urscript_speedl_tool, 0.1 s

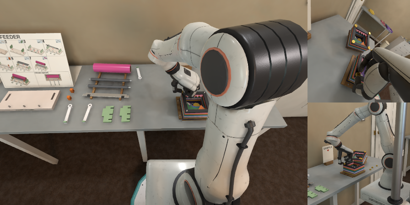R 161 612 500, -1 100 -1, 100 1 -8, 6, tips 24 46 155, 25 87 157, 9 62 100, -14 58 90, -31 57 81. Base. Head 0 54. Camera 1473, 0 81 58, 100 0 0

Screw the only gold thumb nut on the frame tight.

speedl(in_tool([-0.008, 0.014, 0.000, -0.03, -0.04, -2.05]), a=5)
rq_move(244)
set_thumb([0.009, 0.009, 0.000])
set_index([0.000, 0.000, 0.000])
set_middle([0.000, 0.000, 0.031])
set_ring([0.000, -0.014, 0.009])
set_little([0.011, -0.020, 0.028])
set_base([0.000, 0.000, 0.00])
set_head([0.00, 0.00])
